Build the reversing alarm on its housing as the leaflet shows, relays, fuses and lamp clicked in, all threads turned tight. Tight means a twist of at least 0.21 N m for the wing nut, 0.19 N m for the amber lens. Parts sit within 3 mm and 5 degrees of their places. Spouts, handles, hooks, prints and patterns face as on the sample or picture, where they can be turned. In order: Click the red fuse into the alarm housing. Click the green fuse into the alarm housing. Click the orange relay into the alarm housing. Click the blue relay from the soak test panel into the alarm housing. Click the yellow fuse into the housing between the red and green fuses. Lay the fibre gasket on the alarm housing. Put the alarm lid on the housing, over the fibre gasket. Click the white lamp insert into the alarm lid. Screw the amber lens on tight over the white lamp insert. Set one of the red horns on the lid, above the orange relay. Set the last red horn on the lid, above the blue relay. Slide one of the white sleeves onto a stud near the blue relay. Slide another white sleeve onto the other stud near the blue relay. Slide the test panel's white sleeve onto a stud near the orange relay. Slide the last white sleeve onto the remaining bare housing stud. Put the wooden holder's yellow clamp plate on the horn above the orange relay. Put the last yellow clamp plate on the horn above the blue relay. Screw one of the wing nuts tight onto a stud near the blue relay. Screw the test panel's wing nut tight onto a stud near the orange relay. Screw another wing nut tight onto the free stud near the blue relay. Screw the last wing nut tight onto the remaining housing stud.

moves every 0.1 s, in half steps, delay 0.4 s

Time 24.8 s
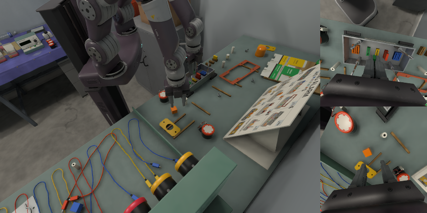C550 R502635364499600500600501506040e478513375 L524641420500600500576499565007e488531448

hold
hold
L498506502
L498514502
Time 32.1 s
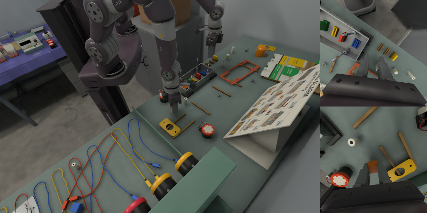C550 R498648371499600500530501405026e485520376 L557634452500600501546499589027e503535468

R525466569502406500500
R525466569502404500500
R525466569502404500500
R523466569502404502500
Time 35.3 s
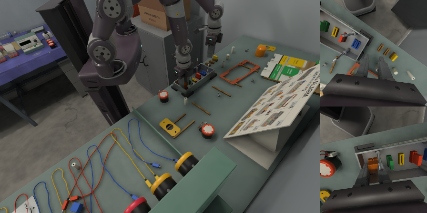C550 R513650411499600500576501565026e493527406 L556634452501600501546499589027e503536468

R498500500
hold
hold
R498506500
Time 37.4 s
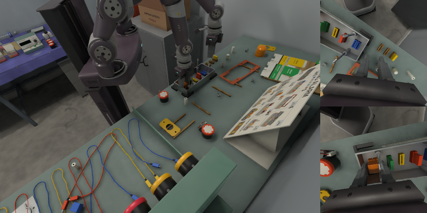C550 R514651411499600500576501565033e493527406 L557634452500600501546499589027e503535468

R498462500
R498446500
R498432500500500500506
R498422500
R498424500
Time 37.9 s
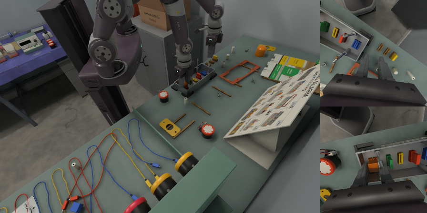C550 R514647411499600500576501565033e490524406 L557634452500600501546499589027e503535468

R498438500
R498458500
R498480500
hold
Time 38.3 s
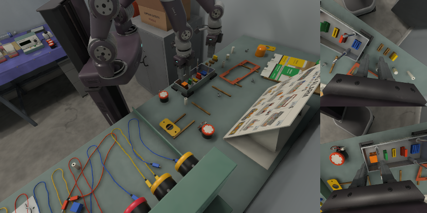C550 R514631411500600500576500565039e480513404 L557634452500600501546499589027e503535468

hold
hold
B502500496
B507502486
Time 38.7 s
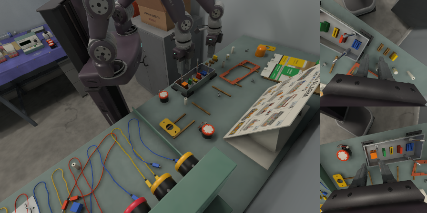C550 R514626411499600500576501565039e477510403 L557634452500600501546499589027e503535468

B515504471
B522506457
B528507446
B533507437
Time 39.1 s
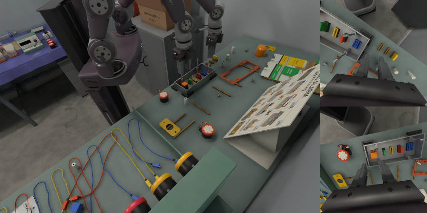C550 R514625410499600500577501564039e477510402 L558634450501600501547499588027e504535467

B536507431
B537507429
B535507432
B532507437
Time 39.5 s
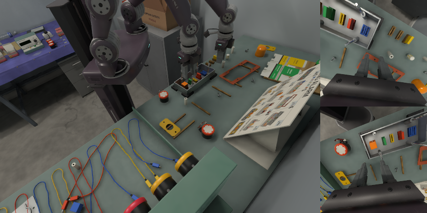C550 R520626397499600500586501551039e483510396 L570634430501600500561499579027e519536455

B527507446
B521505459
B515503472
B507502487
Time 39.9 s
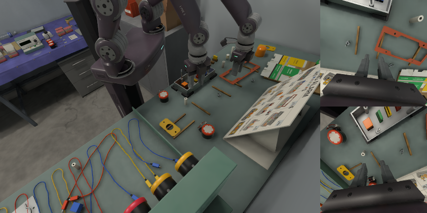C550 R525626379499600500595501532039e487510386 L580634401501600501576499565027e536535436

hold
hold
hold
hold
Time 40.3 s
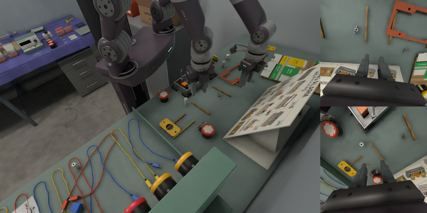C550 R525626371499600500597501523039e488509381 L583634388501600501582499558027e542535427

hold
hold
R498498502
hold
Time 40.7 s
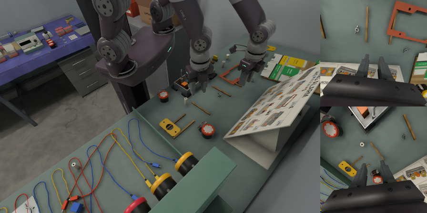C550 R525625372499600500597501523039e489510381 L582634389501600500582499558027e542535427

hold
R485500489500508500500 L499498518500498500500
R471504471500516500500 L498498538500496500500
R452508452500528500500 L495498560500494500500
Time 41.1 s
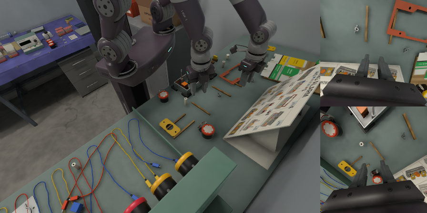C550 R525626372499600500597501523039e489510381 L582634388501600500582499558027e542535428

R433510437500538500500 L492498582500492500500
R422510426498544500500 L493498598500490500500
R418510420498548500500 L493498606500490500500
R414512418498548502500 L493498612500490500500
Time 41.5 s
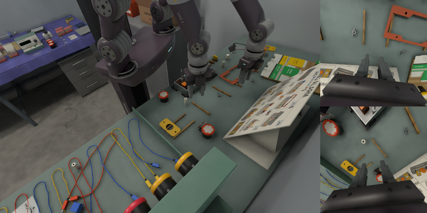C550 R520627365499600501599501511039e486509378 L582634396501600500580499560027e542532432

R414514416498548502500 L493498612502490500500
R414514416498550502500 L493498610502488500500
R414512416498550502500 L493498610502488500500
R414512416498548502500 L493498612502490500500
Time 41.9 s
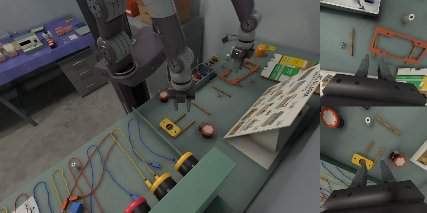C550 R503629348500600501597500476039e479509366 L581634419501600499575500566027e542524444

R414512416496548502500 L493498612502490500500
R414512416496550502500 L493500612502488500500
R414512416498550502500 L493500612502488500500
R414514416498550502500 L495498612502488500500
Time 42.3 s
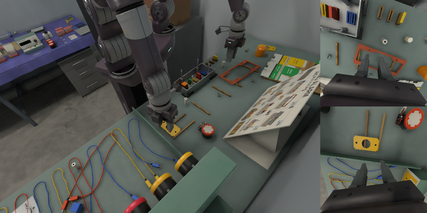C550 R484633329500600502582501442039e469512354 L579634443501600500570500572027e542519457

R414514418498548502500 L495498610502490500500
R412512416498548502500 L495500602502490502500
R414512416498550502500 L494500588502492502500
R414512416498550502500 L497500564502494500500
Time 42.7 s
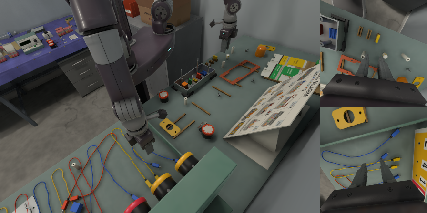C550 R467636311500600502555501416039e458517342 L578634468501600499563500578027e542517471

R414512416498548502500 L498498540
R414512414496548502500 L499498522502498500500
R416512416498548502500
R422512424498546502500
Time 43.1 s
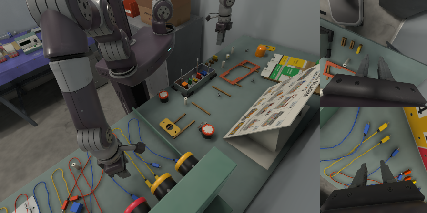C550 R448639293501600502520502402039e447525332 L577634486500600499558500581027e542517482

R431510433498540502500
R448506450498530502500
R467504470498518502500
R485500487498508502500
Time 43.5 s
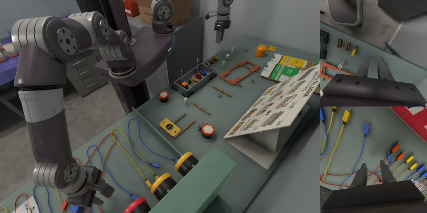C550 R431642274501600502484502401039e437537324 L577634489500600500557500582027e541517483

R496498496
R498496500498500500500
hold
R500498502
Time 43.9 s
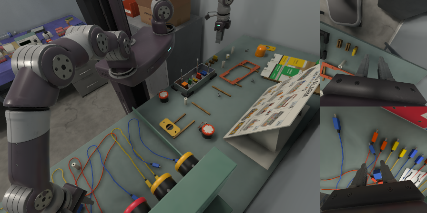C550 R423643266500600502469502405039e433544320 L577634489500600500557499582027e541517483

hold
hold
L500500502
hold
hold
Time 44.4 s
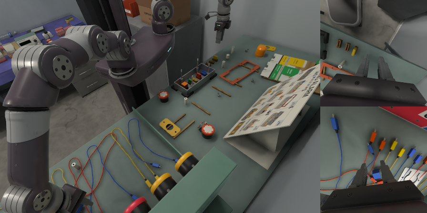C550 R423643266500600501469501405039e433544321 L577634489500600500557499582027e541517483

R480500507500496500500 L500500502
R461502514500490500500
R445504521498486500500
R437506523498484500500
R455518516500488500500
R480532509500494500500
R494538504
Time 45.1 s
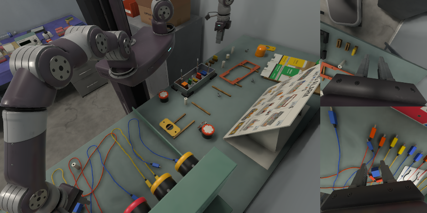C550 R417644268500600501474501403039e428544322 L577634489500600500557499582027e542517483

R498532502
R500516502
R500502502
hold
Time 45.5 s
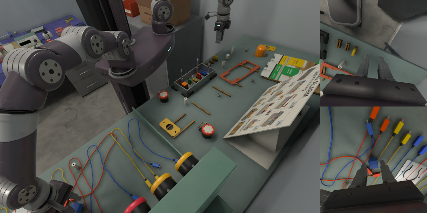C550 R409650270500600500481501402039e424549321 L577634489501600500557499582027e542517483

R500498502500500500461
hold
hold
hold
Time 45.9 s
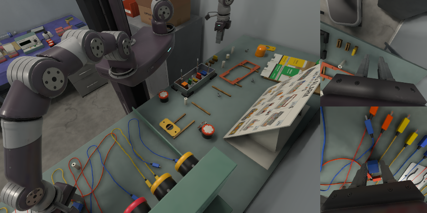C550 R409653270500600500481500402039e424550321 L577634489500600500557499582027e542517483

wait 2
R500480502
R504462508500498500500
R523456531500488500500
R547460556500476500500
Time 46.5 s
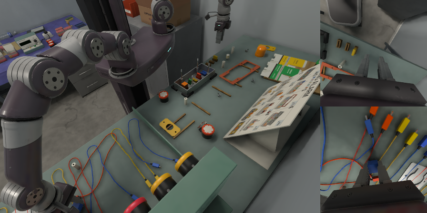C550 R409653270500600501481501402026e424550321 L577634489500600500557499582027e542517483

R562470577500468500500
R570480589502464500500
R574484593502462498500
R576484593502462498500
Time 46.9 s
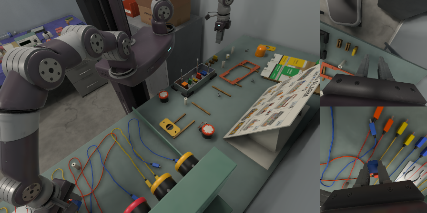C550 R413646274500600500488500401026e427539325 L577634489501600501557499582027e542517483

R576486593502460500500
R574486593504460500500
R574484593504462498500
R574484593502462498500e546462536 Le498500500
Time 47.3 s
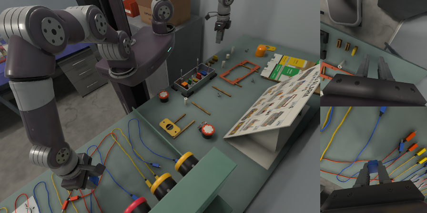C550 R428642293500600499515499401026e436525334 L577634489501600501557499582027e542517483

R574486593502460500500
R576486593502460500500
R576486593502462498500
R576486593502462498500
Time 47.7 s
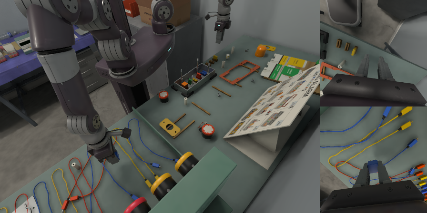C550 R444638313500600500543500410026e446516343 L577634489500600500557499582027e541517483

R574486591502460498500
R574484593502460498500e547484566
R574484593502462498500e544486574
R577484595502462498500e534490579 Le506496502
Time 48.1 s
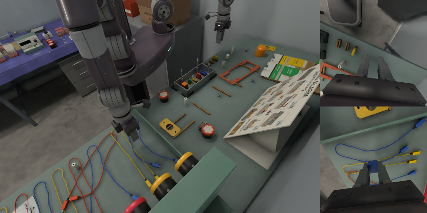C550 R461635333499600500567500426026e458510354 L577634489500600500557499582027e541517483

R577484595504460498500e533492573
R577486595504460498500e531492565
R576486593504462498500
R576484593504462498500 L498498500
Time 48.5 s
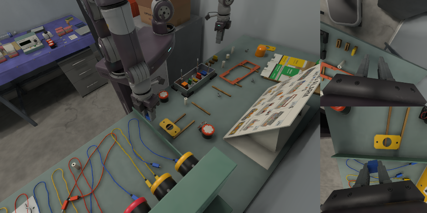C550 R477632353499600499586500449026e467507370 L577634489500600500557499582027e541517483

R575484595504460500500
R575484595504460500500
R574484593504462498500
R576484593504462498500
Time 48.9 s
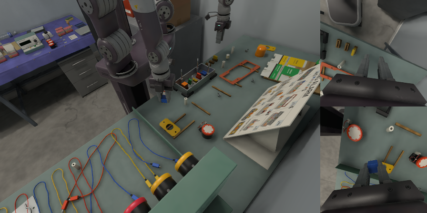C550 R493629373499600499597501476026e474505383 L577635489500600500557499582027e542517483

R574484593502460500500
R574484593502460500500
R574486593504462498500
R574486593504462498500
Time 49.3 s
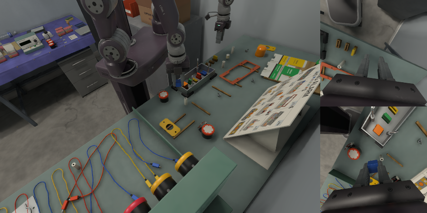C550 R509626393499600499600501505026e480506394 L577635489500600500557499582027e542517483

R574486591502460500500
R574488591502460500500
R568490583502464498500
R559490573502470498500
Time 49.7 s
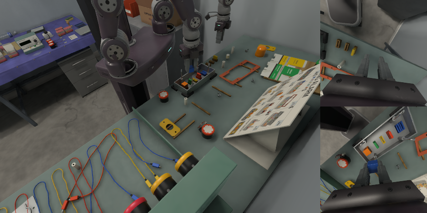C550 R525623414499600499594501534026e487510404 L577635489500600500557499582027e542517483

R543492554502476498500
R526494535502484498500
R513496517
hold
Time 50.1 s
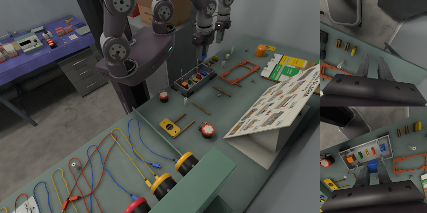C550 R541621432499600499581502559026e495517414 L577635489500600500557499582027e542517483

hold
hold
hold
hold
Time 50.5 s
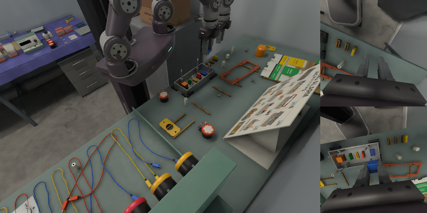C550 R546620439499600500575501566026e497519416 L577635489500600500557500582027e542517483

R496498496
hold
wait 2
R498516500
R496536498
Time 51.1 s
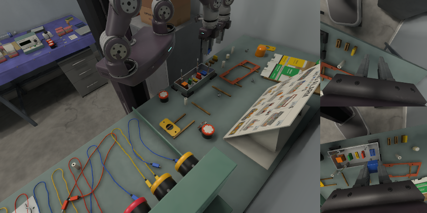C550 R546620439500600500575500566026e497519416 L577635489500600500557500582027e542517483

R496558496
R496576494
R494582494500502500500
R494574496
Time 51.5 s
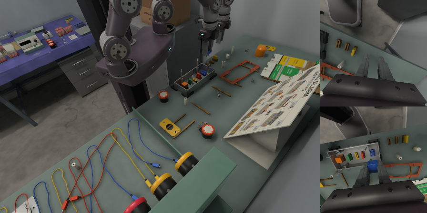C550 R546624439499600500575501566026e499521417 L577635489500600500557500582027e542517483

R496556498
R498536498
R496516498
hold
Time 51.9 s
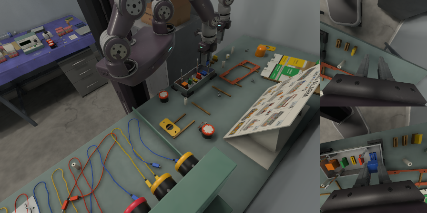C550 R545641438498600499575501566026e505531419 L577635489500600500557500582027e542517483

hold
hold
R498504500502500500500
R498510500
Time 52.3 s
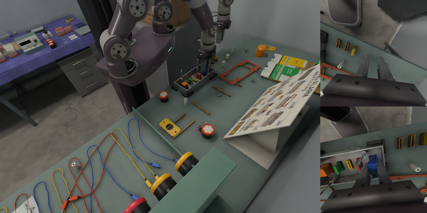C550 R545646438499600500575501566026e506534420 L577635489500600500557500582027e542517483

R498512498
R498510498
R498508500
R498506500
hold
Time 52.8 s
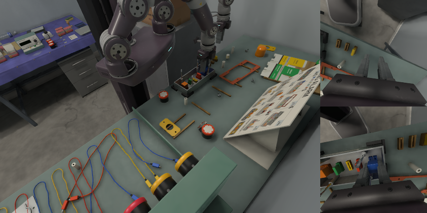C550 R545648438499600501575500566026e507535420 L577635489500600500557500582027e542517483

hold
R498508500
R498514500
R498518500
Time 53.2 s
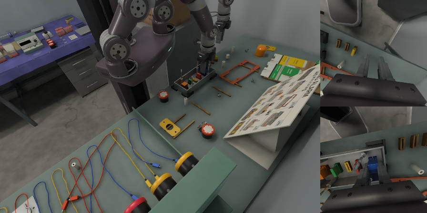C550 R545649438499600500575500566026e508536420 L577634489500600500557499582027e542517483

R498522500
R498526500
R498528500
R498528500
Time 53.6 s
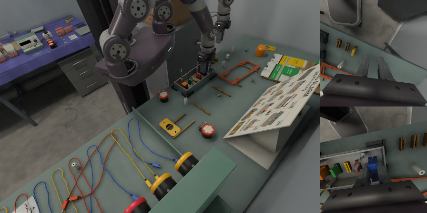C550 R545650438499600500575501566026e508537420 L577634489500600500557499582027e542517483

hold
hold
R498516498
R498510498
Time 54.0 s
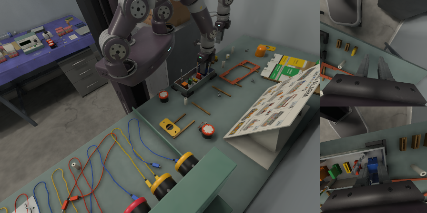C550 R545651438499600500575501566026e508538420 L577634489501600500557499582027e542517483

R498504500
R498500500502500500510
R498500500502500500507
hold
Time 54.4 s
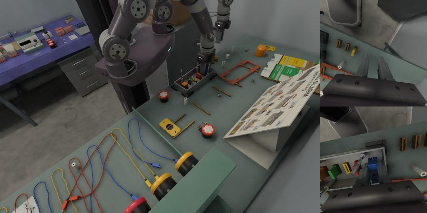C550 R545651438499600500575501566026e508538420 L577635489500600500557500582027e542517483

hold
hold
hold
R498480498
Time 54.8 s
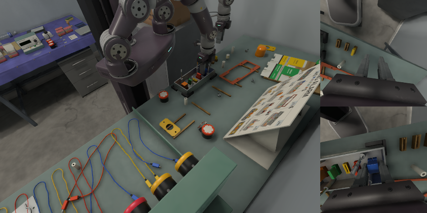C550 R545651438499600501575500566033e508538420 L577635489500600500557500582027e542517483

R498458498 L498500498
R496440494500502500500 L493504488500504500500
R491428486500504500500 L487508475500508500500
R484420467500510500500 L480516459500514498500
R475422443500518502500 L474522447500518498500
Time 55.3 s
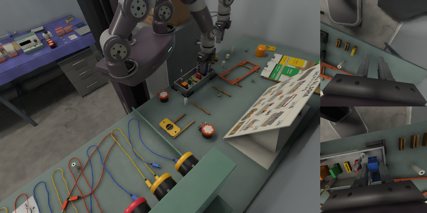C550 R545647438499600501575500566033e507534419 L577635489500600500557500582027e542517483

R464446416498526502500 L473522441500520500500
R457472398498532502500 L475522445500518500500
R453490390498536500500 L480516459498514500500
R453500386498536500500 L487510475498508500500
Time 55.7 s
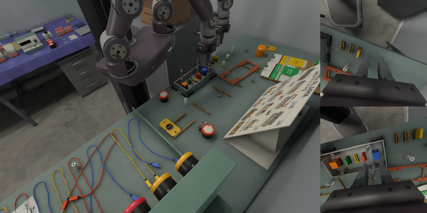C550 R543631431500600502580499559033e499521413 L574639481501600500565499576027e543518478

R453506388498536502500 L491504488500504500500
R451512386498536502500
R451520386498536500500
R453524388498534500500
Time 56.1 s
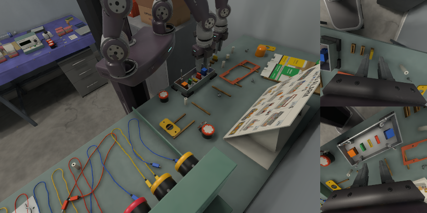C550 R534627407500600501593499537033e493514400 L570642471500600500573500568027e544520473

R457522398496532500500
R460520408496530502500
R469514433498522502500
R480510457498514500500
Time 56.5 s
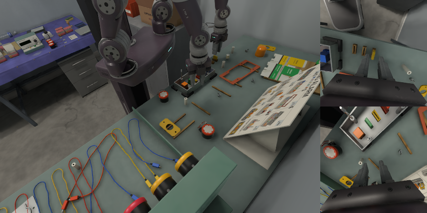C550 R524631383500600502599500512033e490513387 L570643471500600500573500568027e544520472

R489506478
hold
hold
hold
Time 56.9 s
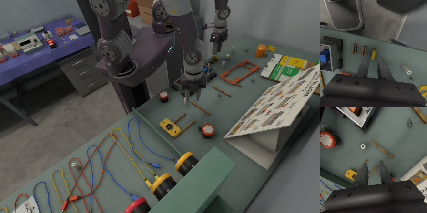C550 R518635368500600501600500494033e489514377 L570643471500600500573500568027e544520472

R498498498
hold
L498498498
hold
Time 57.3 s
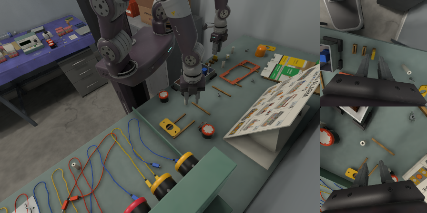C550 R518635367500600501600501494033e489515377 L570643471500600500573500568027e544520472

L498498498
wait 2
L496510500498504500494
L496522500498508500493
L498528502500506498500
L498530500500504498500
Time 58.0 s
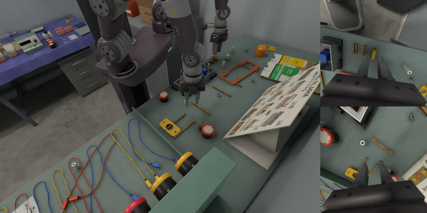C550 R518635367500600501600501494033e489515377 L570643471500600500573500568027e544520472

L496528500500502500500
L498520500
L498510500
hold
